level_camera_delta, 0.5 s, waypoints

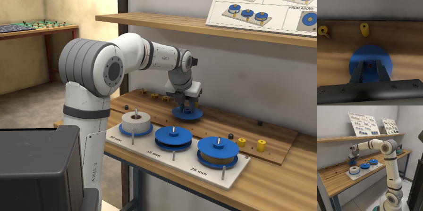R 114 396 945, 23 87 44, 89 0 -46, 29. Base. Camera 438, 1 38 92, 100 -3 0

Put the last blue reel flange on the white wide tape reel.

R462453476500504500489 B500500500
